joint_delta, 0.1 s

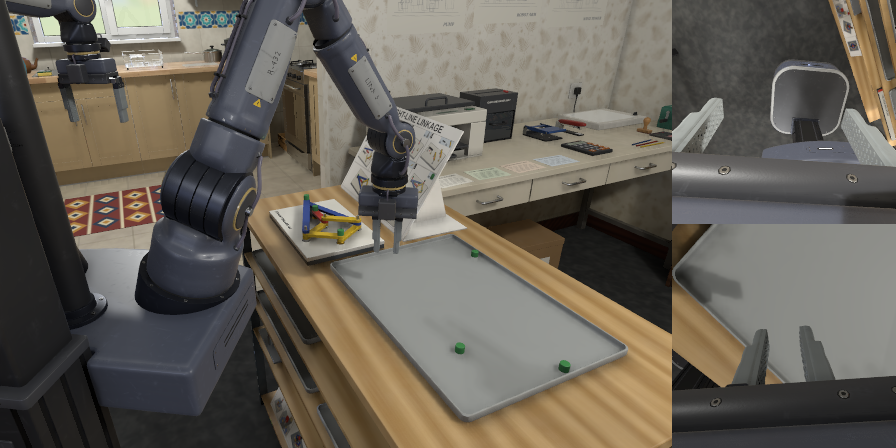R joints 6 21 -48 116 5 34 -52, 285 -459 98, 0 1 -100, -3 -100 -1, 28. L joints -16 10 0 97 -19 79 21, 402 192 327, 0 0 -100, 0 -100 0, 110. Torso joints 558. Base. Camera -544 -484 536, 89 14 -42, 14 -99 -2

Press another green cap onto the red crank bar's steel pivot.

R565477476504516502421500 L500500500499500501500500 T499 B500500500
